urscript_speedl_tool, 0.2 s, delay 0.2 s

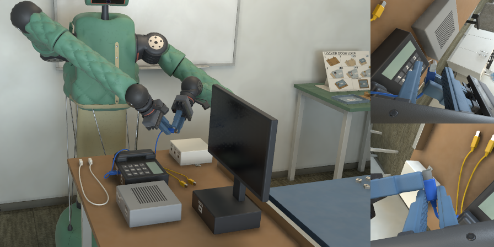R -34 617 1766, 56 72 40, -23 60 -76, 15. L -3 610 1773, -27 61 -75, -29 -79 -54, 29. Base. Camera 828, 2 32 95, 100 -5 0

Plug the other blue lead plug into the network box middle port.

speedl(in_tool([-0.065, -0.026, -0.041, 0.01, -0.34, -0.25]), a=5) # right
rq_move(255) # right
speedl(in_tool([0.066, -0.016, -0.079, 0.00, 0.00, 0.00]), a=5) # left
rq_move(188) # left
set_base([0.000, 0.000, 0.00])
